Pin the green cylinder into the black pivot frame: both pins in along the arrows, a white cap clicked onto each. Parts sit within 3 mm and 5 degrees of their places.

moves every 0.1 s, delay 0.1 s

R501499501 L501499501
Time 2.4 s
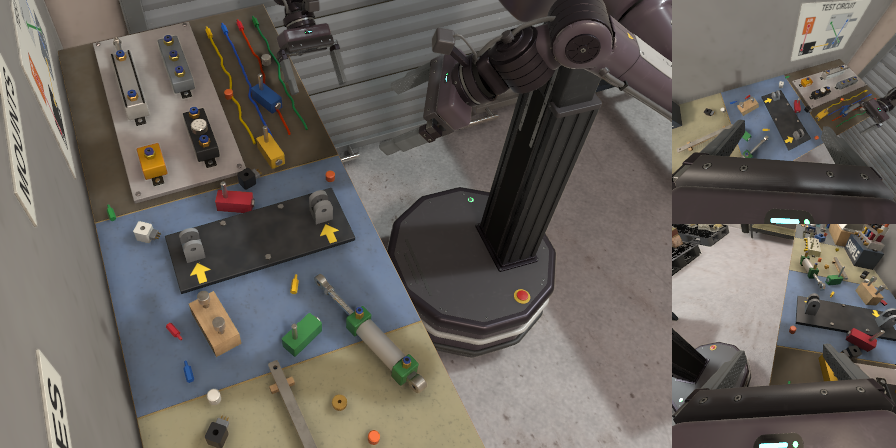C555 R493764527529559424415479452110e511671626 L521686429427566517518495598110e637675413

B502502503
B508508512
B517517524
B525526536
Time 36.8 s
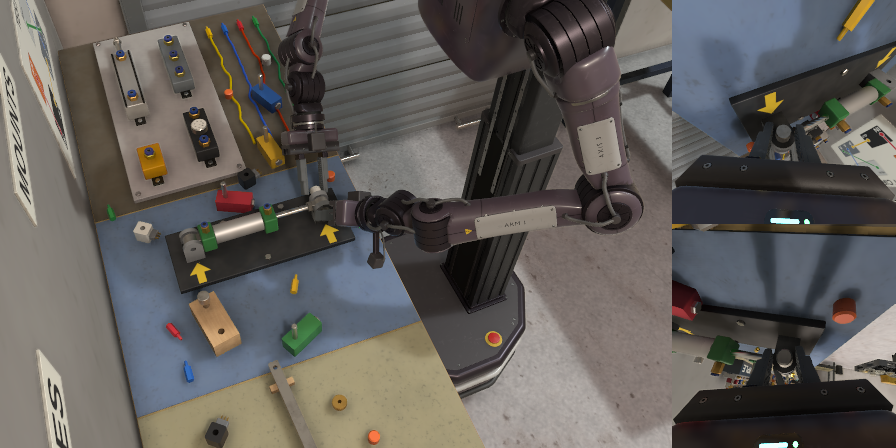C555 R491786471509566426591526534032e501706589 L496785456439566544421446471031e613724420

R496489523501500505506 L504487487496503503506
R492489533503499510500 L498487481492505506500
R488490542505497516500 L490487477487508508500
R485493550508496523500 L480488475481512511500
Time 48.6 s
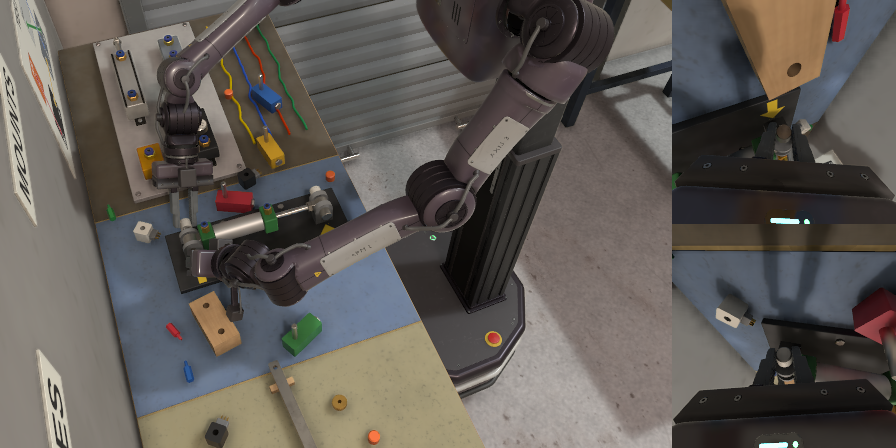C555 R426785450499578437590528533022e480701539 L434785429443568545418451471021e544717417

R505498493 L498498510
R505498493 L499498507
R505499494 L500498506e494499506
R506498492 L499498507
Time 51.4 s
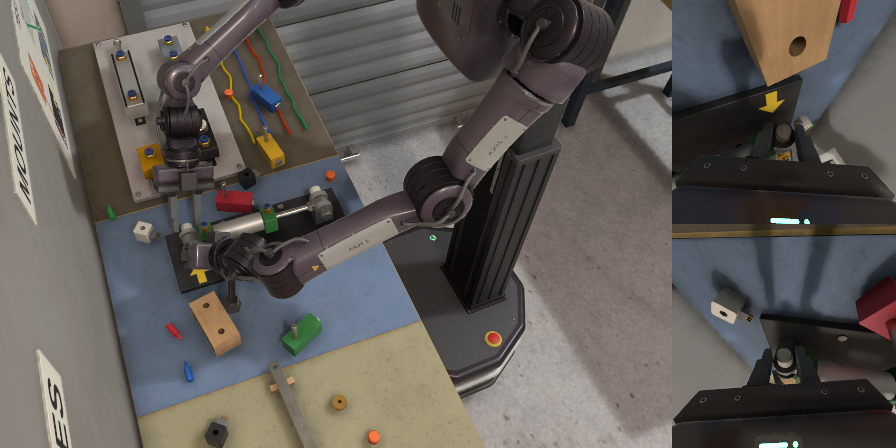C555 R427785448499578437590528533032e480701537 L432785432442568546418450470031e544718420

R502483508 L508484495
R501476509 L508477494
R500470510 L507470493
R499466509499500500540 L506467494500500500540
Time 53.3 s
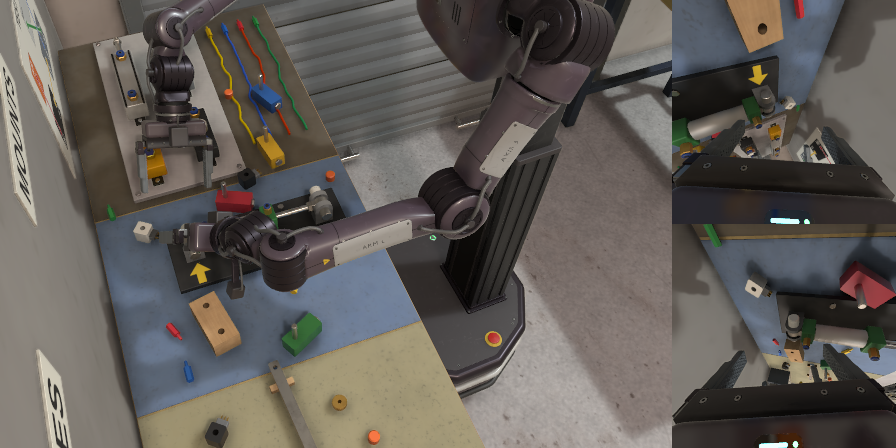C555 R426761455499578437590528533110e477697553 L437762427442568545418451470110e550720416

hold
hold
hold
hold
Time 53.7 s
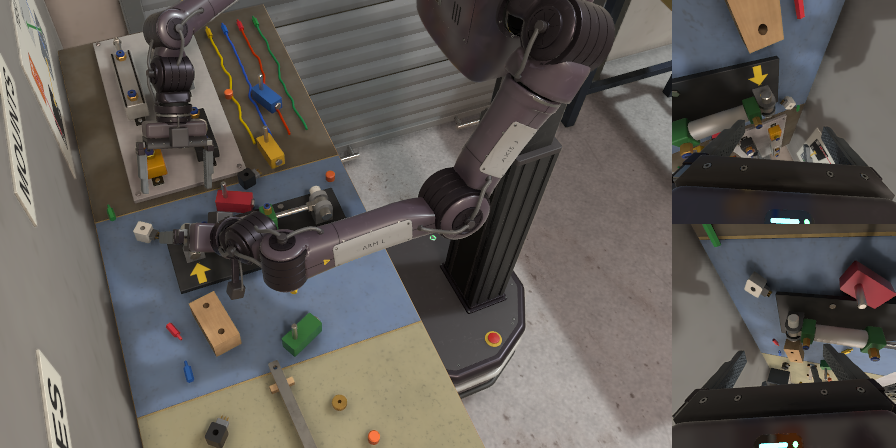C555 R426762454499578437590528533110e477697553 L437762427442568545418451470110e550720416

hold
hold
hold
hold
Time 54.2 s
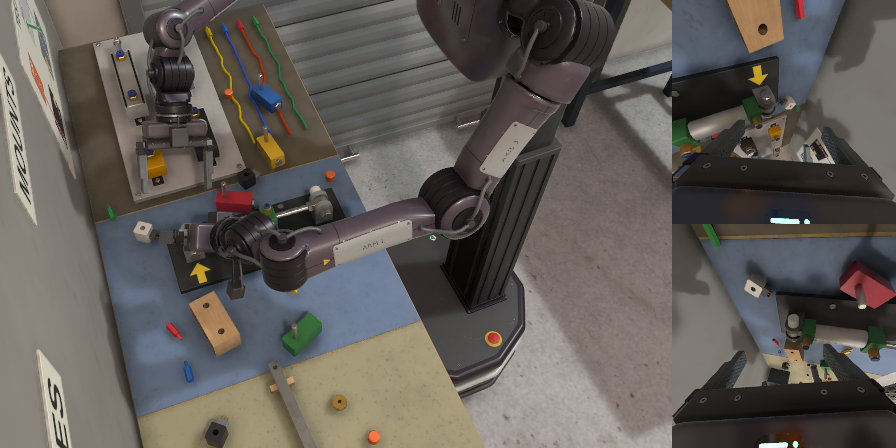C555 R426762454499578437590528533110e477697553 L437762427442568545418451470110e550720416

done
